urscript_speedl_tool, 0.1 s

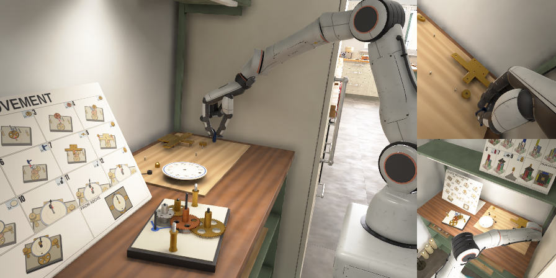R 49 336 1230, 0 100 1, -97 -1 23, 3, tips 22 53 177, 34 79 178, 9 77 178, -14 58 88, -30 57 80. Camera 390, 2 29 96, 100 -7 0

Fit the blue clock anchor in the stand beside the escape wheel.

speedl(in_tool([0.003, -0.004, -0.045, 0.00, 0.00, 0.00]), a=5)
rq_move(255)
set_thumb([0.000, 0.000, 0.000])
set_index([0.000, 0.000, 0.000])
set_middle([0.000, 0.000, 0.000])
set_ring([0.000, 0.000, 0.000])
set_little([0.000, 0.000, 0.000])
